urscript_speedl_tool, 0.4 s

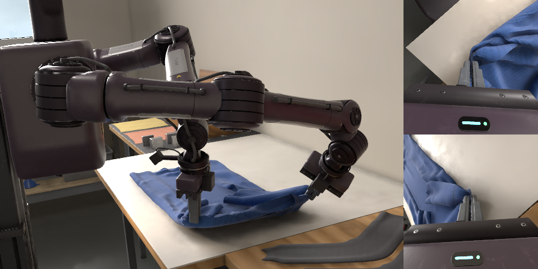R 245 430 1111, -25 73 63, 77 54 -32, 2. L -48 427 1012, -6 99 14, 31 -11 95, 4. Base. Camera 1307, -2 22 97, 100 8 0

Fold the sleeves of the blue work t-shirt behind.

speedl(in_tool([-0.001, -0.001, 0.000, 0.00, 0.00, 0.00]), a=5) # right
rq_move(164) # right
speedl(in_tool([0.002, 0.000, -0.001, 0.00, 0.00, 0.00]), a=5) # left
rq_move(163) # left
set_base([0.000, 0.000, 0.000])
